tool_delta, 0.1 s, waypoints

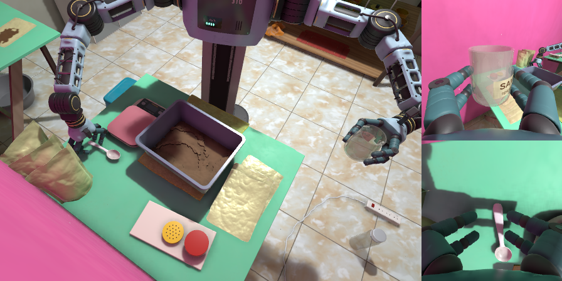R -408 822 492, 7 99 -12, 60 5 80, 41, tips 19 -28 113, 19 29 113, -19 29 113, -19 -28 113. L 421 528 341, -89 3 -45, -45 0 89, 56, tips 19 35 131, 19 -38 131, -19 -39 131, -19 37 131. Base. Camera 828, 4 84 55, 100 -5 0

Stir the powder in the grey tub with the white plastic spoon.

R496509487492500481493t500501498i500498499m500498499r500502499 L500500500500500500485t500471491i500547481m500549481r500454481 B500500500
